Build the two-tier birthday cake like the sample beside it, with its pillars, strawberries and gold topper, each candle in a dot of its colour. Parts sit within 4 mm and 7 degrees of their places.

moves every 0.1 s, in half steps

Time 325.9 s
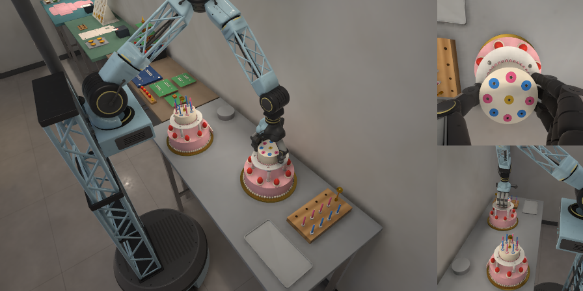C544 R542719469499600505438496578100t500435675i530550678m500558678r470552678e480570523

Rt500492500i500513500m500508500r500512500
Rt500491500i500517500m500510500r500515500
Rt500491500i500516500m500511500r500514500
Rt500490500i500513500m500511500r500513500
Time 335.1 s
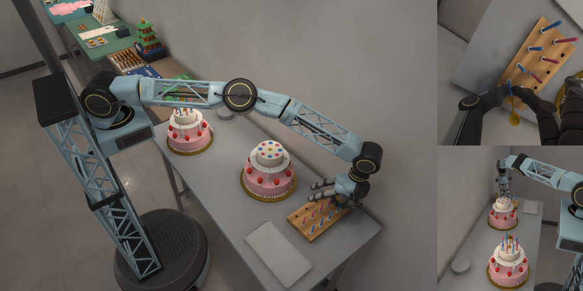C544 R607741415492600504409491541002t500487675i530612668m500512677r470614665e512639457

R486412515i500494504r500492505
R471402528i500493504r500492505e495386568
R458404541i500494504r500492505e488378577
R447412552i500495503r500492505e479380588
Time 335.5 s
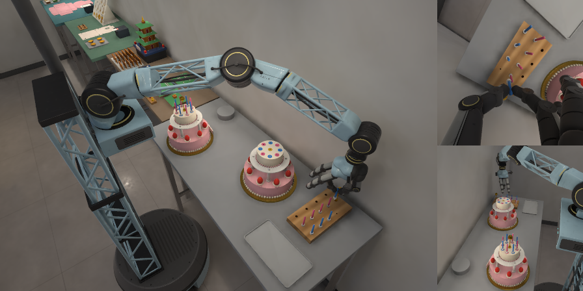C544 R602725420493600504409492541002t500487675i530605672m500512677r470606671e511618469

R440420560i500496502r500492504e472388587
R435430564i500498501r500493503
R431434565i500498501r500495502
R430440567i500497501r500497502
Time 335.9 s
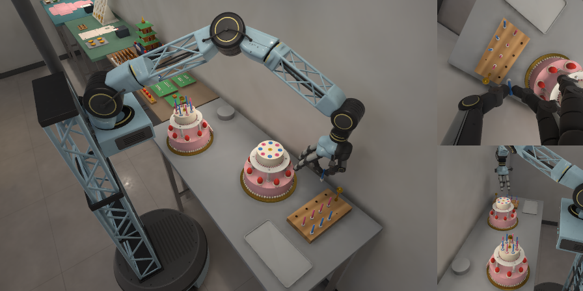C544 R588709433493600504409492541002t500487675i530601674m500512677r470596675e505596487

R429442569
R427448570
R426452572i500497501r500499500
R425456573
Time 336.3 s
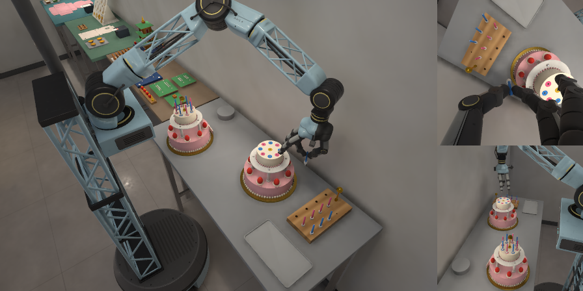C544 R573699447493600504409492541002t500487675i530597675m500512677r470595676e494579501

R422462576e438428560
R422468576
R425476573
R435492564
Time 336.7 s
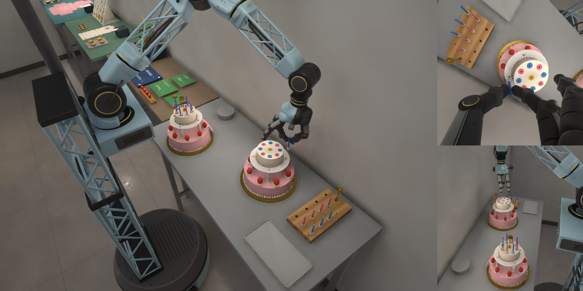C544 R560693460493600504409492541002t500487675i530596676m500512677r470595676e482565513

R450506547
R472516526
R490516510
R499512502
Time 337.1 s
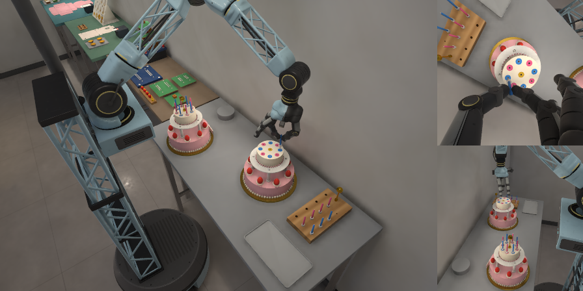C544 R553695467493600504409492541002t500487675i530596676m500512677r470595676e477563518

hold
hold
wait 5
R503504500
R503508500
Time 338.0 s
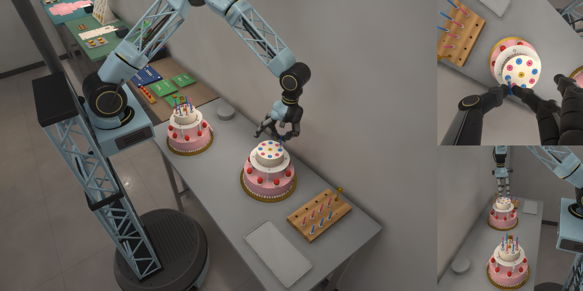C544 R553696467492600504409491541002t500487675i530596676m500512677r470595676e478563518

R502510501
R500510500
R498510499
R498510499
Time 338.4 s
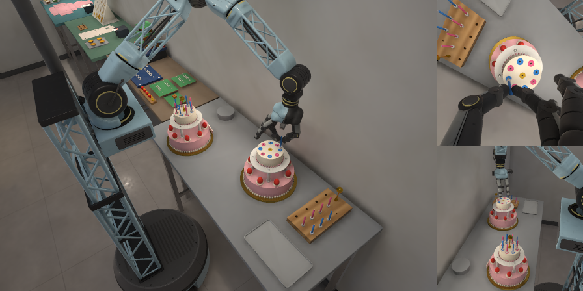C544 R553698467492600504409491541002t500487675i530596676m500512677r470595676e479565518

R500510500
R499510502
R499510502
R500510500
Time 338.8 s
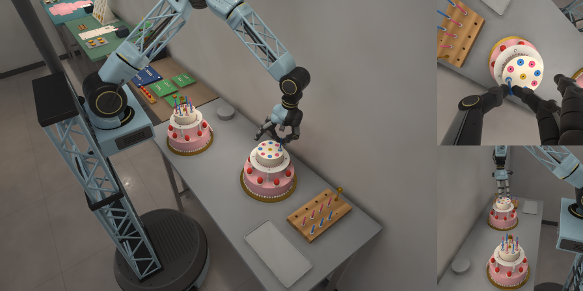C544 R553700467492600504409491541002t500487675i530596676m500512677r470595676e480566518

R500510500
R500508500
R500506500
R500502500
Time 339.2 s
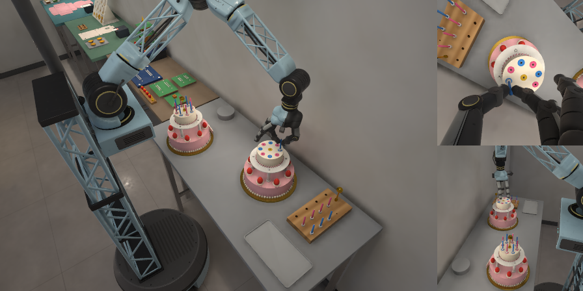C544 R553702467492600504409491541002t500487675i530596676m500512677r470595676e480566518

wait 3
Rt500505498i500499500m500491497
Rt500501499m500497499
Rt500499500i500501500m500501500
Ri500501500
Rt500499500m500501500
R500500500t500499500m500501500
Rt500496500m500503500
Rt500493500i500511494m500506500r500511494
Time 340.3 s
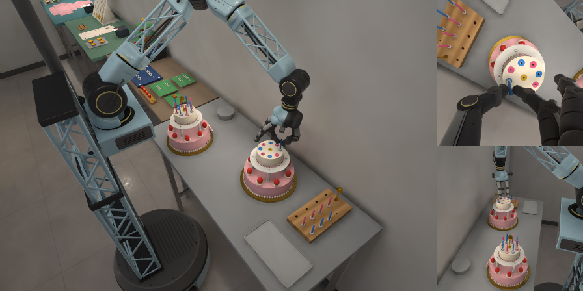C544 R553702467492600504409491541007t500484675i530596676m500515678r470595676e480566518

Ri500517490m500505500r500517491
Ri500516490r500517490
Ri500515490r500515490
Ri500511492r500513490
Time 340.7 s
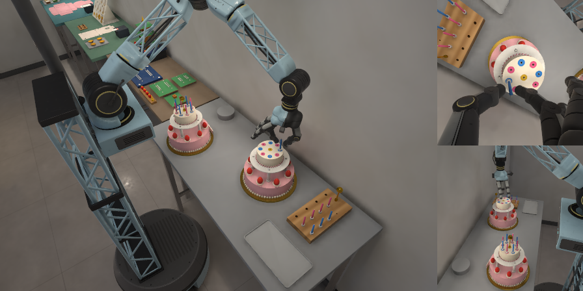C544 R553702467492600504409491541018t500479675i530614665m500520678r470613666e480566518

R500496500i500509493r500510492
R500482500i500506495r500507495
R500466497
R503454487
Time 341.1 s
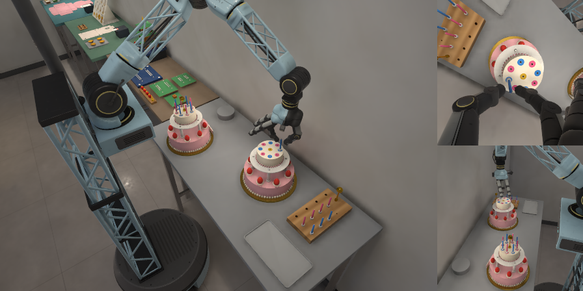C544 R553699467492600504409491541018t500478675i530624658m500520678r470625657e479565518

R509454469
R521478438
R532508411
R544534402
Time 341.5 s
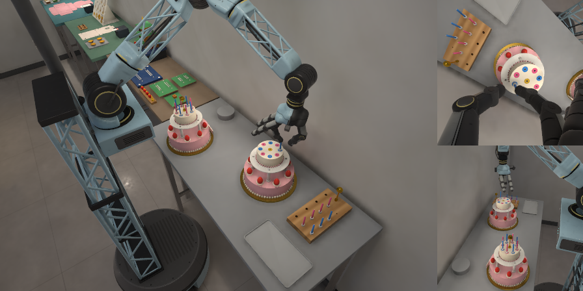C544 R557694456492600504409491541018t500478675i530624657m500520678r470625657e482565512

R551544405
R558552416e561564431
R566554422
R574560431
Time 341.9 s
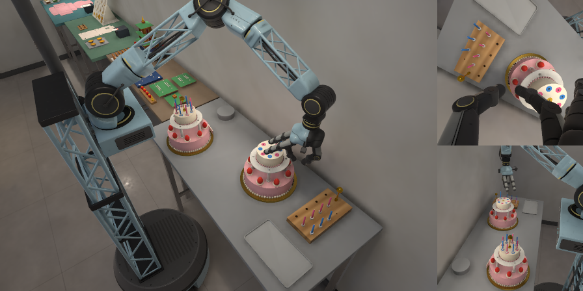C544 R568704439491600504409490541018t500478675i530624657m500520678r470625657e495578498

R578562439
R581566452
R585566460
R589568468
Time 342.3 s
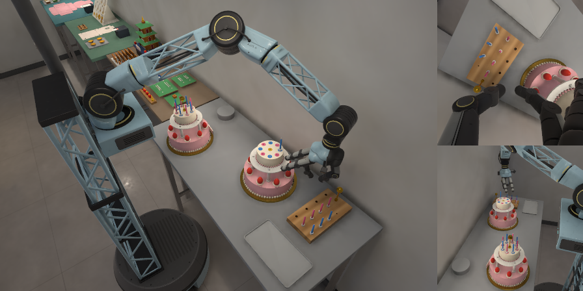C544 R584716428491600504409490541018t500478675i530624657m500520678r470625657e505598486

R585568475
R574562484
R553554491
R531538496
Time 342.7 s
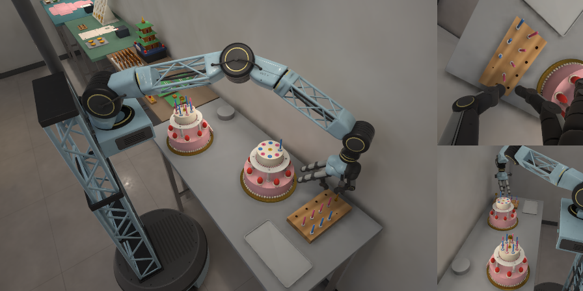C544 R599729424491599504409490541018t500478675i530624657m500520678r470624657e511618474

R514524501
R503510502
R500504503500500497500
hold
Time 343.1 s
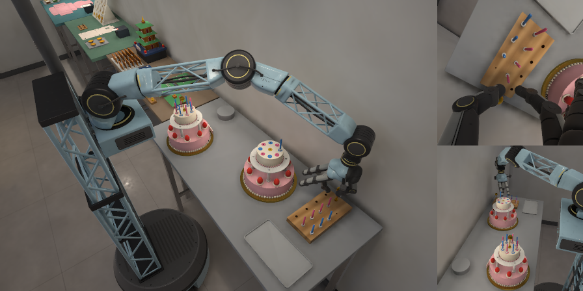C544 R601732424492600504409491541018t500478675i530624657m500520678r470624657e512621473

hold
R500498500
hold
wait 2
R500512500
